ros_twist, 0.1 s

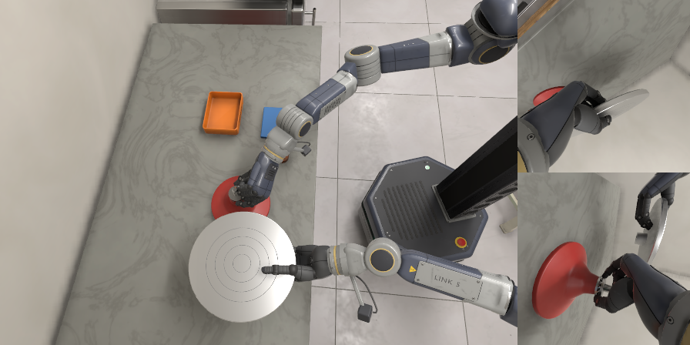R 778 7 936, 81 -8 -59, 10 99 0, 23, tips 14 21 124, 15 73 125, 6 45 63, -10 43 56, -22 42 51. L 745 227 1029, 94 -17 29, -28 5 96, 9, tips 15 -36 124, 21 -59 125, 4 -60 125, -13 -59 121, -27 -57 109. Base. Camera 721 321 1757, 0 -40 -92, -98 19 -8

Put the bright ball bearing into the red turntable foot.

right_twist: {linear: {x: 0.000, y: 0.000, z: 0.000}, angular: {x: 0.00, y: 0.00, z: 0.00}}
right_gripper: {position: 0.026}
right_thumb: {thumb_x: 0.000, thumb_y: -0.015, thumb_z: 0.000}
right_index: {index_x: -0.002, index_y: 0.016, index_z: 0.000}
right_middle: {middle_x: 0.000, middle_y: 0.000, middle_z: 0.000}
right_ring: {ring_x: 0.000, ring_y: 0.000, ring_z: 0.000}
right_little: {little_x: 0.000, little_y: 0.000, little_z: 0.000}
left_twist: {linear: {x: 0.000, y: 0.000, z: 0.000}, angular: {x: 0.00, y: 0.00, z: 0.00}}
left_gripper: {position: 0.000}
left_thumb: {thumb_x: 0.000, thumb_y: 0.000, thumb_z: 0.000}
left_index: {index_x: 0.000, index_y: 0.000, index_z: 0.000}
left_middle: {middle_x: 0.000, middle_y: 0.000, middle_z: 0.000}
left_ring: {ring_x: 0.000, ring_y: 0.000, ring_z: 0.000}
left_little: {little_x: 0.000, little_y: 0.000, little_z: 0.000}
cmd_vel: {linear: {x: 0.000, y: 0.000}, angular: {z: 0.00}}
